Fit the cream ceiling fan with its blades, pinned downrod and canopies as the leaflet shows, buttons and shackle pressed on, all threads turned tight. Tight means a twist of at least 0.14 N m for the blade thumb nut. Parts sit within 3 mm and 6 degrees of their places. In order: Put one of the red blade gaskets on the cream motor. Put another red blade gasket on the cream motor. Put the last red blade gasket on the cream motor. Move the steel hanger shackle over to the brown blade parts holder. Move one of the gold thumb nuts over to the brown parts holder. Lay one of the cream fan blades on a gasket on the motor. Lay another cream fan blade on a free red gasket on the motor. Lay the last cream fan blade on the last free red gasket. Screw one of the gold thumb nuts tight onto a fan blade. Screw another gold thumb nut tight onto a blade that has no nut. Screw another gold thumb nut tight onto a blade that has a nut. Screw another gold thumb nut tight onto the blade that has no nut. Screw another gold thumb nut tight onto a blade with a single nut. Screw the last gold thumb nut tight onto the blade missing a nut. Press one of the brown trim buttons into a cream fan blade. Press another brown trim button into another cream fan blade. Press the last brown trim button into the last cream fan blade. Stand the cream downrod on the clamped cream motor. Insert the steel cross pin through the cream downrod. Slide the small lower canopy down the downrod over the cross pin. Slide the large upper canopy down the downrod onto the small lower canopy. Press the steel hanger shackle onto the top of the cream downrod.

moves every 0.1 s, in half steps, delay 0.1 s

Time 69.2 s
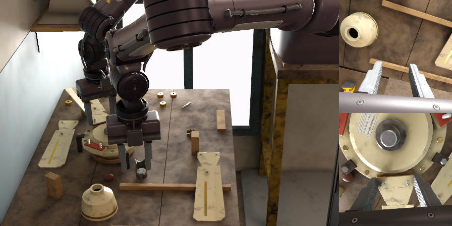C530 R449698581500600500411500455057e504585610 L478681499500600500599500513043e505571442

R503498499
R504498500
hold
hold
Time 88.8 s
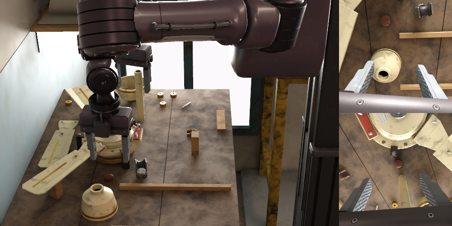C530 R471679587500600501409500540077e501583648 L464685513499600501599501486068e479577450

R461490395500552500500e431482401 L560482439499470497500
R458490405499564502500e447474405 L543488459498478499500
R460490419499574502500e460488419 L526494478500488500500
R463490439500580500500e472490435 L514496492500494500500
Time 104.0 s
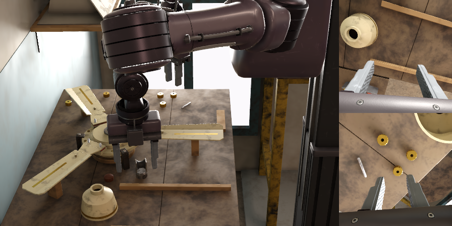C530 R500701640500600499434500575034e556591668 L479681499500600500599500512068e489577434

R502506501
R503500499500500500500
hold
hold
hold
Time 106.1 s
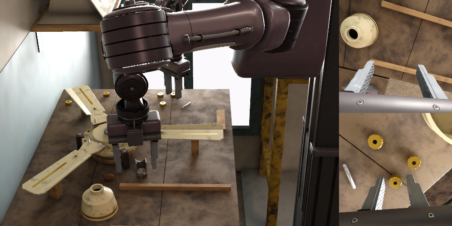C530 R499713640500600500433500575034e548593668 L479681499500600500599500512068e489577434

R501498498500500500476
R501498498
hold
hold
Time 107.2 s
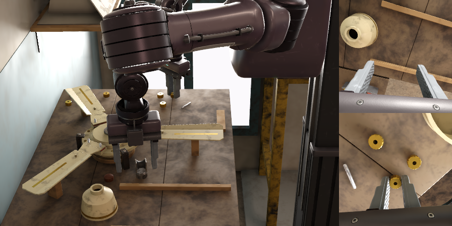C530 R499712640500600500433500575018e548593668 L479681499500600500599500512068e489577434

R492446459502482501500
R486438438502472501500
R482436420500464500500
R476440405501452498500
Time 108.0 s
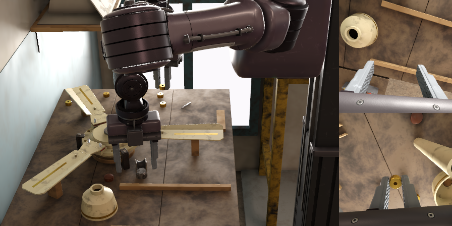C530 R491690609500600500404500527018e530591665 L479681499500600500599500512068e489577434

R467490384500426500500e375496428
R467496384500432500500e385498415
R466498386499436502500e400500407
R468502392497444501500
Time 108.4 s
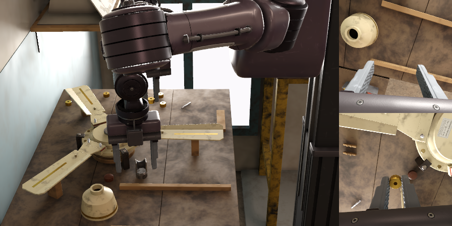C530 R483687584500600501404500471018e502591649 L479681499500600500599500512068e489577434

R469506401499454502500
R477512424500466500500
R485516448500476500500
R492516473497486501500
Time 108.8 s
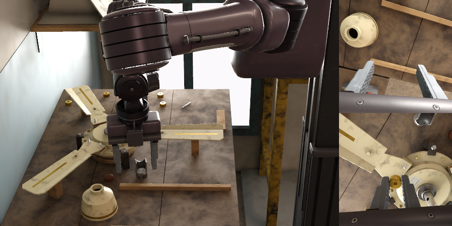C530 R476689563500600501421500439018e487592629 L479681499500600501599500512068e489577434

R499514490
R500508500500498500500
hold
hold
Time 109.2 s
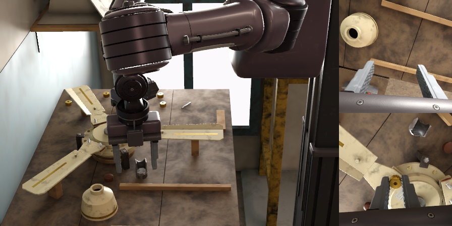C530 R474692559500600500425500433018e485594625 L479681499500600501599500512068e489577434

hold
hold
R504498502
R504498505
hold
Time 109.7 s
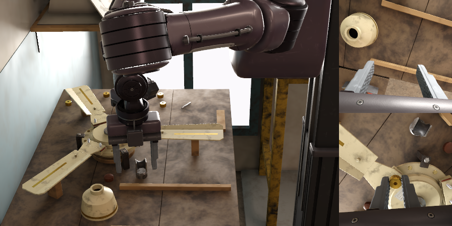C530 R474692559500600500426500433018e485594625 L479681499500600501599500512068e489577434

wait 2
R502500501
hold
R501502503
R502504501
R502506501
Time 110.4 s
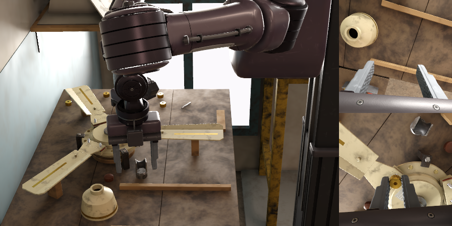C530 R474693559500600500426500433018e485594626 L479681499500600501599500512068e489577434

R502508501
R502510501
R502508501
R502508501
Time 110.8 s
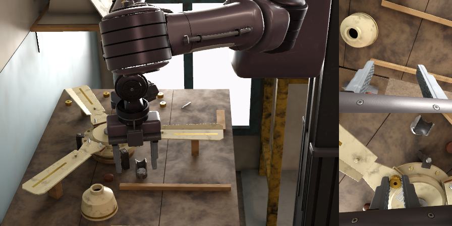C530 R474695559500600500425500433018e485595625 L479681499500600501599500512068e489577434

R502508501
R503506499
hold
R504502502
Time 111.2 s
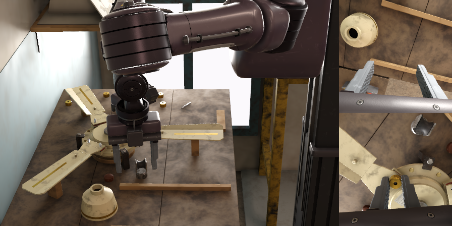C530 R474696559500600500425500433018e485596625 L479681499500600501599500512068e489577434

hold
hold
R504502502500524500500
R504502502500552500500
R504502502500576500500
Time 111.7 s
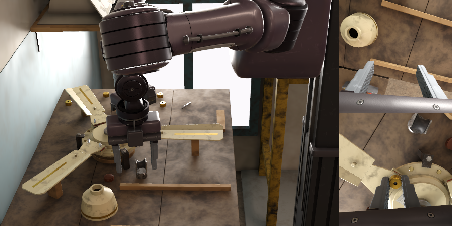C530 R474696559500600500421500439018e486597625 L479681499500600501599500512068e489577434

R504502502500594500500
R502502501500600500500e504514502
R502502501500602500500e497496496
R502502501500604500500
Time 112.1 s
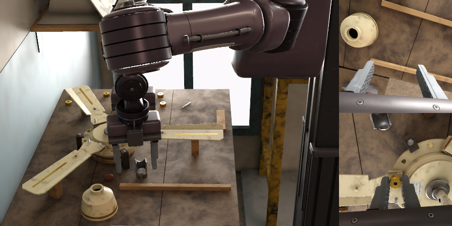C530 R474696559500600500400500510018e487600626 L479681499500600501599500512068e489577434

R502502501500602500500e499502497
R502502501500602500500e498500495
R502502501500602500500
R502502501500604500500e499502497
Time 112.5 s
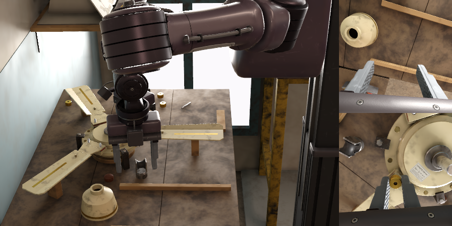C530 R474696559500600500436500577018e486600626 L479681499500600501599500512068e489577434

R502502501501604498500e497498494
R502502501501602498500e497498496
R501502503500602500500e499500497
R501502503500604500500
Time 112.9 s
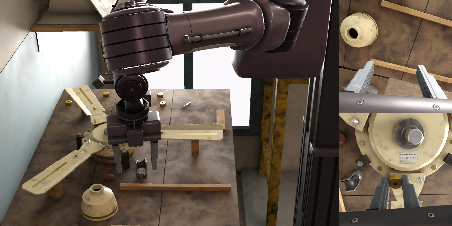C530 R474696559501600500509500600018e486600626 L479681499500600501599500512068e489577434

R501502503500604500500e498498495
R501502503502602501500
R501502503503602499500e501512498
R501502503500604500500e500502500
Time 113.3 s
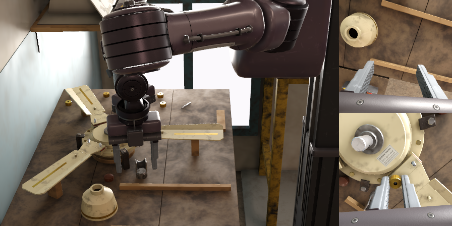C530 R474696559500600500576500565018e487600626 L479681499500600501599500512068e489577434

R503502504500604500500e500500500
R503502504500602500500e501504498
R503502504500602500500e499498497
R503502504501602498500
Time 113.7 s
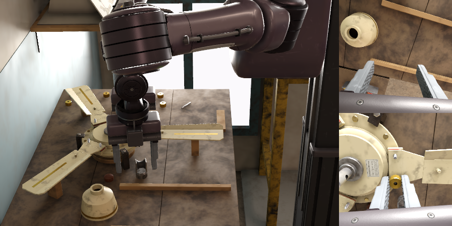C530 R474696559500600499600500492018e487601627 L479681498500600501599500512068e489577434

R503502504501602498500e499502497
R503502504500604500500e497496496
R504502502500602500500
R504502502500602500500
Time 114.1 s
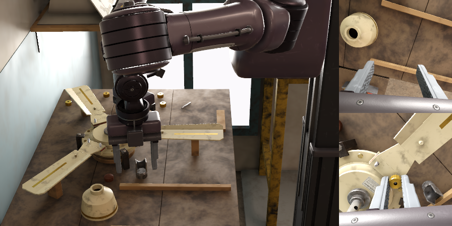C530 R474696559500600500572500431018e487600626 L479681499500600501599500512068e489577434

R504502502500600500510e505518503
R504502502500584500509
R504502502500562500500
R504502502500534500500
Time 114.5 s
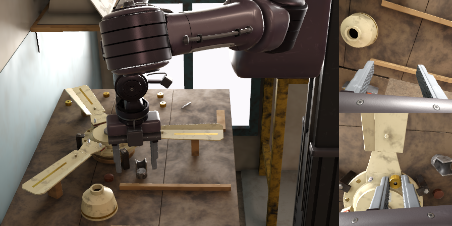C530 R474696559499600500504500400018e488604627 L479681499500600501599500512068e489577434

hold
hold
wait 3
R502496501499496497500
R502496501501476498500
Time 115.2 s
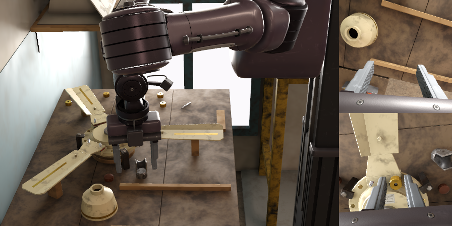C530 R474697559500600500495500400027e488605628 L479681499500600501599500512068e489577434

R500498500500452500500
R503500499500428500500e493482496
R503500499500408500500e485458490
R503498499500400500500e484454487
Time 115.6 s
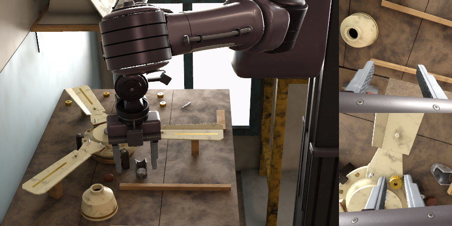C530 R474697559501600500537500407027e487603627 L479681499500600501599500512068e489577434

R502498501500400500500
R502500501500400500500e492476486
R502500501500398500500
R501498503500398500500
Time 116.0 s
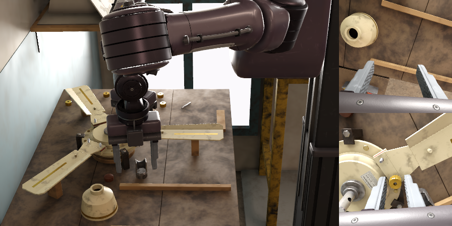C530 R474697559501600501587500451027e485595624 L479681499500600501599500512068e489577434

R504498502500400500500
R504498502500400500500
R502498501498398499500
R502498501498398499500
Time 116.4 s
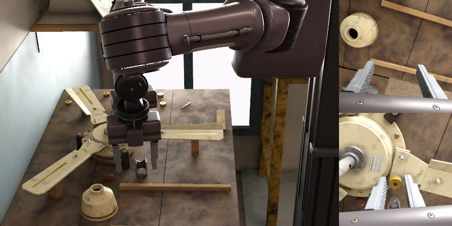C530 R474696559500600501593499536027e484590622 L479681499500600501599500512068e489577434

R503500499499398502500
R502500501499400502500e494474481
R502498501500400500500 Le497496505
R502498501500398500500
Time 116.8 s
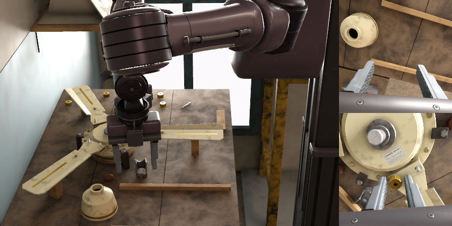C530 R474697559500600500541500591027e483585619 L479681499500600501599500512068e489577434

R502498501500398500500e498490495
R502500501500400500500e501508503
R502500501500400500500e500504500
R502498501500400500500e501504507
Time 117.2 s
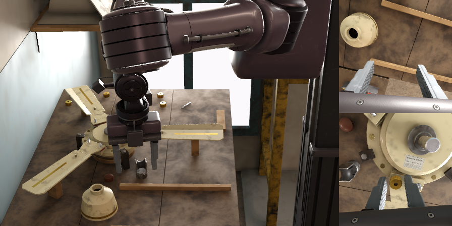C530 R474697559500600500465499594027e482582617 L479681499500600501599500512068e489576434

R502498501498398499500
R504500502500398500500e500500500
R502500501499400502500e501504503
R502498501500400500500e500504500
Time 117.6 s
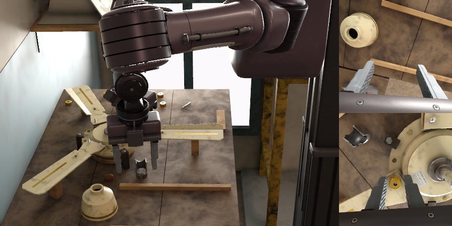C530 R474697559500600500409500542027e482582617 L479681499500600501599500512068e489576434

R502498501500398500500e499500497
R504500502500398500500e500504500
R502500501500402500483
R502498501498420499500e500498500
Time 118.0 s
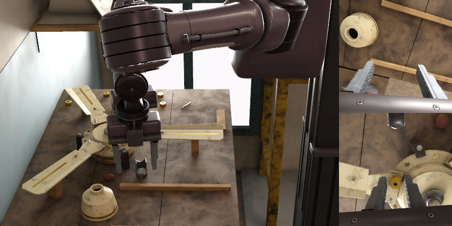C530 R474697559500600500406500466027e482582618 L479681499500600501599500512068e489576434

R502498501500440500500e501506507
R502500501500466500500
R502500501
hold
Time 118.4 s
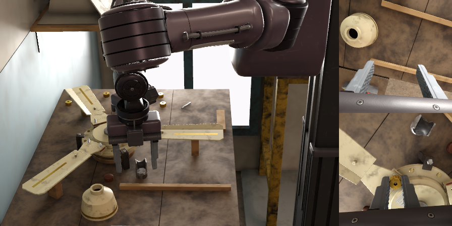C530 R474696559500600500425500433018e482582618 L479681499500600501599500512068e489576435

hold
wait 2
R502500501500526500500
R502500501500554500500
R502500501500578500500
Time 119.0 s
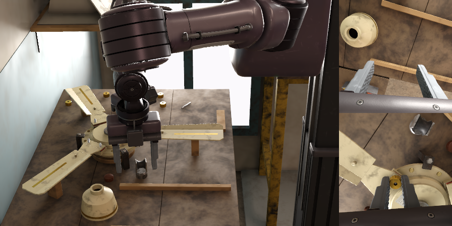C530 R474696559500600500420500440018e482583618 L479681499500600501599500512068e489576434

R502500501500598500500
R502500501500608500500
R502500501500608500500
R502500501500608500500
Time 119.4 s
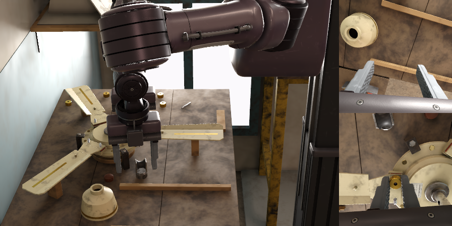C530 R474696559500600500400500506017e484589622 L479681499500600501599500512068e489576434

R502500501500608500500
R502500501500608500500e504524505
R502500501500608500500
R502500501500608500500
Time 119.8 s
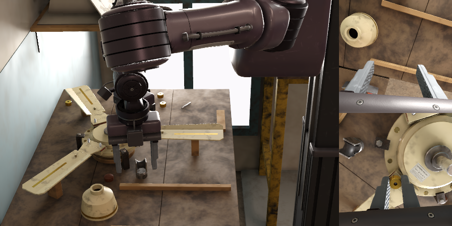C530 R474696559500600500437500578017e485595625 L479681499500600501599500512068e489576434

R502500501500608500500
R502500501500608500500
R502500501501608498500e499504497
R502500501501606498500e496492495
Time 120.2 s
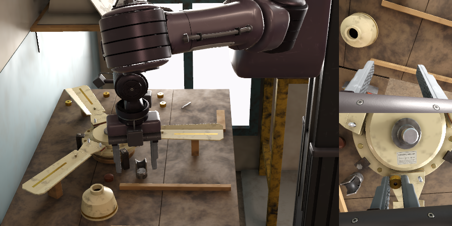C530 R474696559500600500515500599017e487601626 L479681499500600501599500512068e489576434

R502500501500608500500e499500497
R502500501500608500500e499500497
R502500501500608500500
R502500501500608500500e497496496
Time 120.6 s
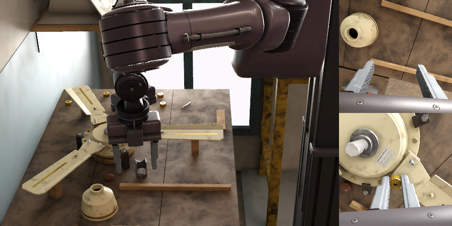C530 R474697559500600500577500564017e486600626 L479681499500600501599500512068e489576434

R502498501500608500500
R502498501501608498500e501506498
R502498501501608498500e497496496
R502498501500608500500
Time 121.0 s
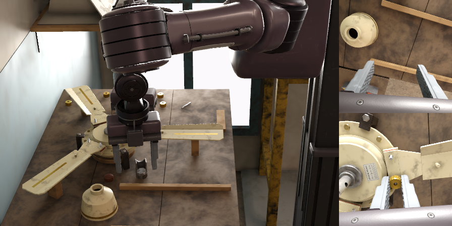C530 R474697559500600500597499476017e487601626 L479681499500600501599500512068e489576434

R502498501500608500500e497494496
R502498501500608500500
R502498501500604500510e504512502
R502498501500588500500
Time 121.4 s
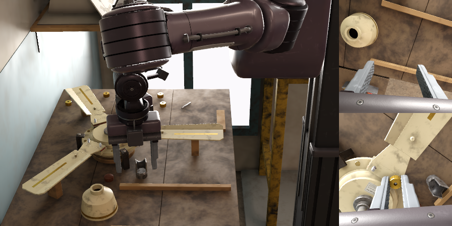C530 R474697559500600500548499412017e487600626 L479681499500600501599500512068e489576434

R502498501500566500500
R502498501500534500500
R502498501500510500500
hold
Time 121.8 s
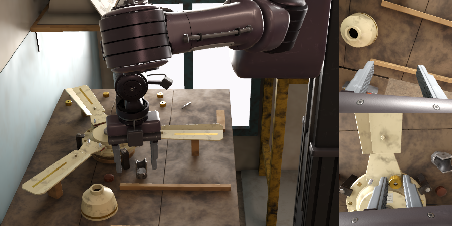C530 R474697559500600500501500400023e488603627 L479681499500600501599500512068e489576434

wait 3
R502500501
R502500501500496500500
R502500501500476500500
R503500499500452500500
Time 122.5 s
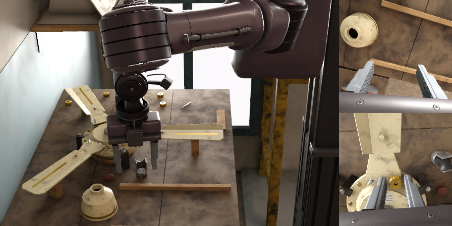C530 R474697559500600500501500400027e488603627 L479681499500600501599500512068e489576434

R503498499500428500500e491480491
R504498502500408500500
R502498501500400500500
R502500501500400500500e491474491
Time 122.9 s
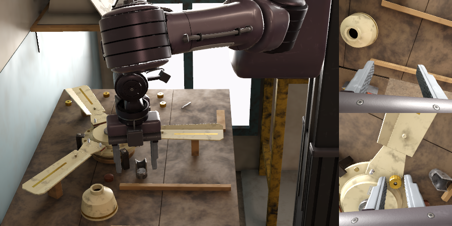C530 R474697559500600500542500409027e486600626 L479681499500600501599500512068e489576434

R502500501500398500500
R502498501500398500500
R504498502500400500500
R502498501499400502500e494476490
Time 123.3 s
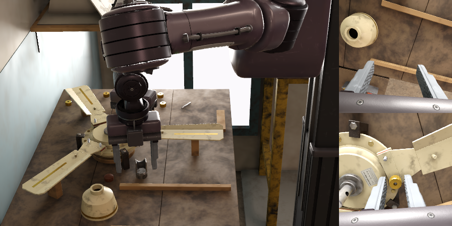C530 R474697559501600500597499475027e485595624 L479681499500600501599500512068e489576434

R502500501499398502500
R502498501500398500500e492470485
R504498502500400500500
R502498501500400500500
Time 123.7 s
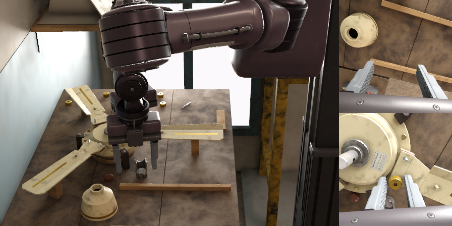C530 R474697559500600500587500550027e483589621 L479681499500600500599500512068e489576434

R502500501500398500500
R502500501500398500500e494470481
R504498502500400500500e497480489
R502498501500400500500e498494495
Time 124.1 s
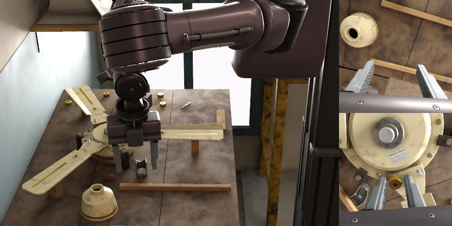C530 R474697559500600500526500597027e482583618 L479681499500600501599500512068e489576434

R502500501500400500500e499502497
R502500501500398500500e499500497
R502498501498398499500e501502503
R502498501498398499500e501500503
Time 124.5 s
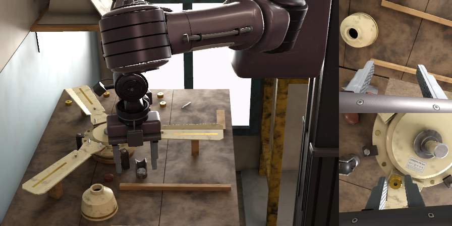C530 R474697559500600501451499587027e482582617 L479681499500600501599500512068e489576434

R502498501499400502500e501504503
R502500501499400502500
R504500502500398500500e499500497
R502498501500398500500e500504500
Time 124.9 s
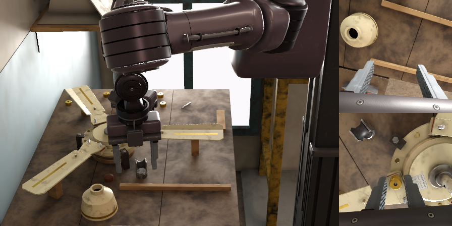C530 R474697559500600500407500537027e482582617 L479681499500600501599500512068e489576434

R502498501500400500500e500506500
R502498501500402500483e499502497
R502500501500418500500
R502500501500440500500
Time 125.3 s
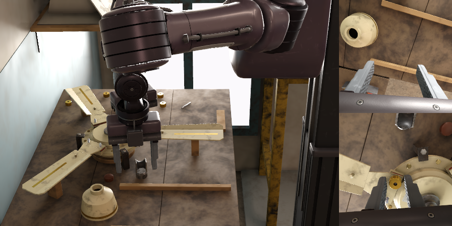C530 R474697559500600500408500461027e482582617 L479681499500600501599500512068e489576434

R502498501500468500500
R502498501500490500500
hold
hold
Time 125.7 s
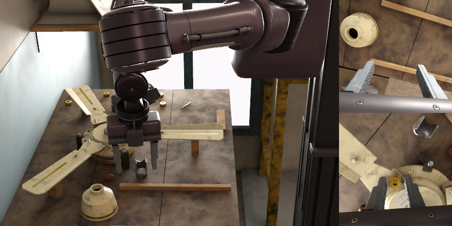C530 R474697559500600500429500430027e482580616 L479681499500600501599500512068e489576434

hold
hold
R502498501500524500500
R502498501500550500500
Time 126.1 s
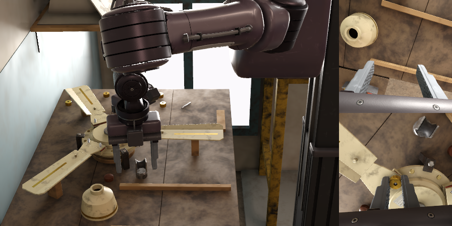C530 R474697559500600500427500432017e482580616 L479681499500600501599500512068e489576434

R502498501500574500500
R502498501500592500500
R502498501500598500500
R502498501500600500500
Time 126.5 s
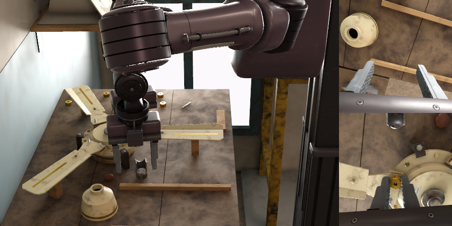C530 R474697559500600500401500486017e483585619 L479681499500600501599500512068e489576434

R502498501500600500500
R502498501500600500500
R502498501502602501500e503522506
R502498501502602501500
